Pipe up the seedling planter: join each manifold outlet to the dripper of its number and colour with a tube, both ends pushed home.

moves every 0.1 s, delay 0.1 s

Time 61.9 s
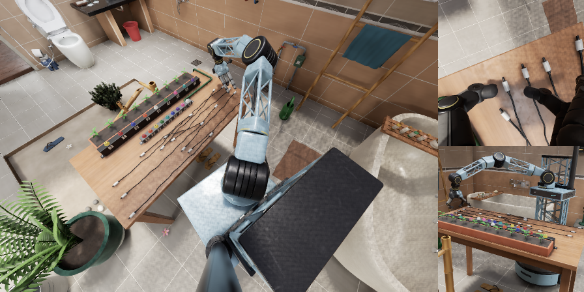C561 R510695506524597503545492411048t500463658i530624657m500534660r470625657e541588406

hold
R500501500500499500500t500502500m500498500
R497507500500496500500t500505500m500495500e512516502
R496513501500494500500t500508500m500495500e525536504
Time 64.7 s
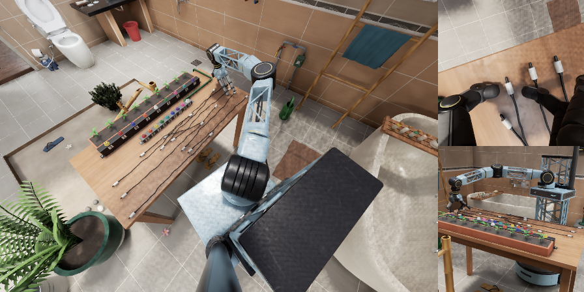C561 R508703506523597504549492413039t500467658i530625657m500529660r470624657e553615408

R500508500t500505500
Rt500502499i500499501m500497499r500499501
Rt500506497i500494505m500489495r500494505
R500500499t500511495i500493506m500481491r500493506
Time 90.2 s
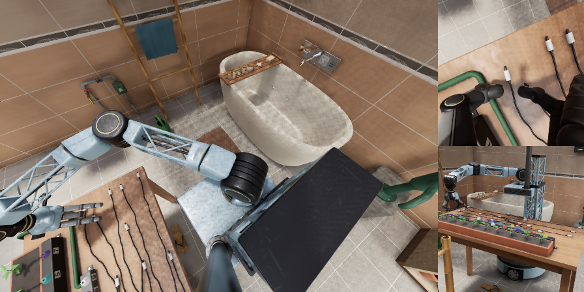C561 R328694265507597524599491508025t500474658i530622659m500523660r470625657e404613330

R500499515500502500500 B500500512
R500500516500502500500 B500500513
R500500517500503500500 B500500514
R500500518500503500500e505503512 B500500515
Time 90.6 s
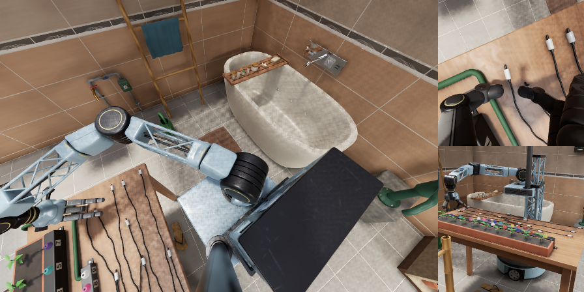C561 R328694272507597523599491505025t500474658i530622659m500523660r470625657e406612335

R500499518500503500500 B500500515
R500500520500503500500 B500500516
R501499522500503500500 B500500516
R501500521500503500500 B500500517
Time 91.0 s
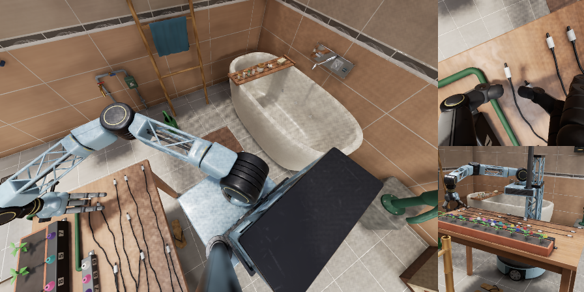C561 R328694280508597523600491501025t500474658i530622659m500523660r470625657e408612340

R501500522500503500500e507500514 B500500517
R501500523500503500500e507501514 B500500518
R502500525500503500500e508500515 B500500519
R502500525500503500500e508501515 B500500519
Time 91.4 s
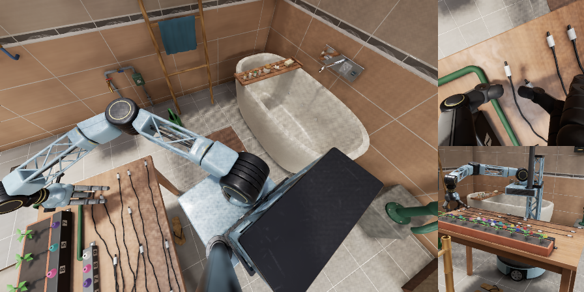C561 R328694289509597522600491496025t500474658i530622659m500523660r470625657e411612345

R503499525500504500500e508501515 B500500520
R503499527500504500500e509501516 B500500520
R504500527500504500500 B500500521
R504500528500504500500 B500500521
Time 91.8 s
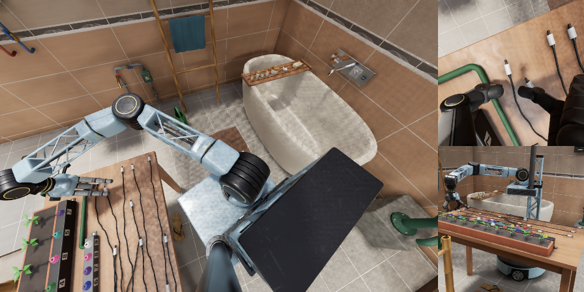C561 R329694299510597522599491491025t500474658i530622659m500523660r470625657e414612352

R504499529501504500500 B500500522
R505500530501504500500 B500500522
R505500529500504500500e512501517 B500500522
R506499530500505500500e513503518 B500500523
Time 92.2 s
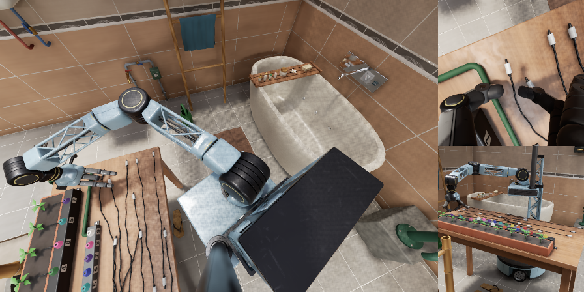C561 R331694311512597522599491485025t500474658i530622659m500523660r470625657e419610359

R507499531500505500500 B500500523
R507500530500504500500 B500500524
R508500531500504500500 B500500524
R508500531500505500500e513501516 B500500525
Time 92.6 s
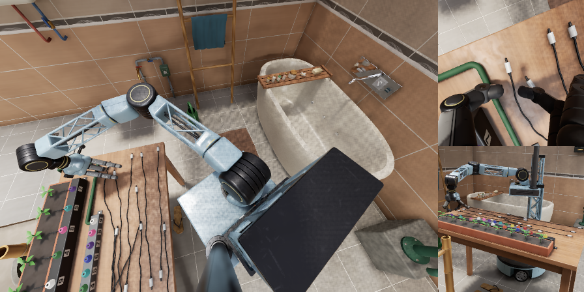C561 R333694324513597521597492479025t500474658i530622659m500523660r470625657e424611366

R509499533500505500500e514502517 B500500525
R510500533500505500500e515502517 B500500525
R511500533500505500500e516500517 B500500525
R512500534500505500500e517498517 B500500525
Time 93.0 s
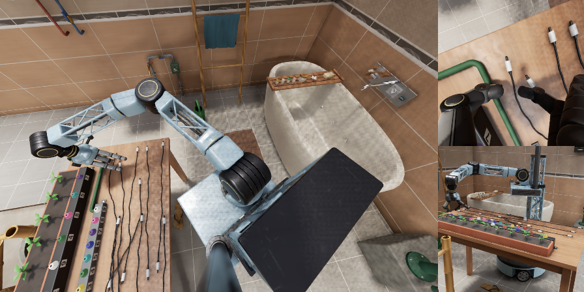C561 R337694337514597519596492472025t500474658i530622659m500523660r470625657e431611373

R512499533500505500500e517497516 B500500525
R513500533500505500500e517500516 B500500526
R513500533500505500500e516500515 B500500526
R514499533500505499500e517497514 B500500526
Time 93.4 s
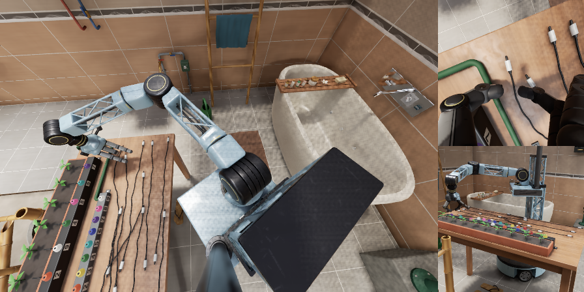C561 R342694351515597518593492465025t500474658i530622659m500523660r470625657e438610380

R515499533501505500500e519498515 B500500526
R516500532501505500500e519500515 B500500527
R516500532500505500500e518499514 B500500527
R517500533500505500500e519498514 B500500527
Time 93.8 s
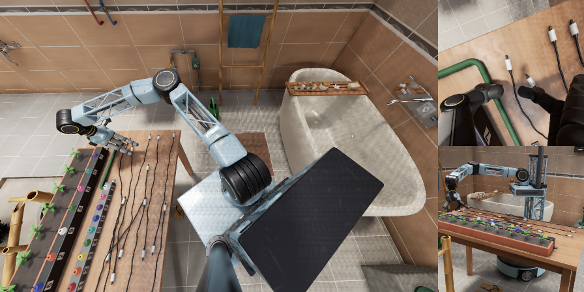C561 R348694365517597518591492459025t500474658i530622659m500523660r470625657e446610387

R518499533500505500500e520499514 B500500527
R519499533500505500500e521500514 B500500527
R519500533500505500500e521498513 B500500526
R520500533500506500500e520497512 B500500526
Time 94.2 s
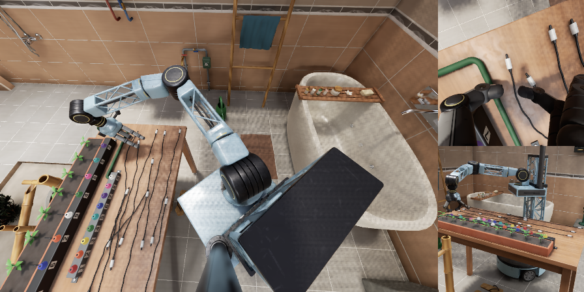C561 R355694378518597516587492452025t500474658i530622659m500523660r470625657e455609393

R521500532500506499500e522500512 B500500527
R521500530500505499500e520500511 B500500527
R521500529500505500500e521499511 B500500526
R522499530500505500500e523499511 B500500526
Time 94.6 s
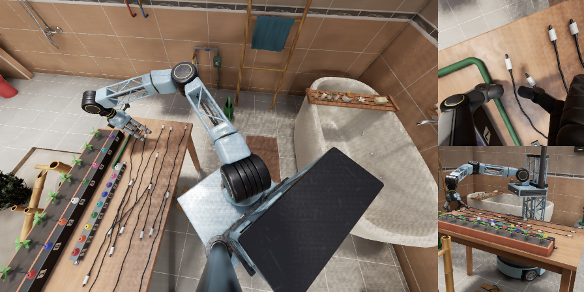C561 R364694392520597514583491445025t500474658i530622659m500523660r470625657e464609398

R523500531500505500500e524500511 B500500526
R523500529500505500500e523499510 B500500526
R523500527500505500500e522499509 B500500526
R524500527500505500500e520498508 B500500526
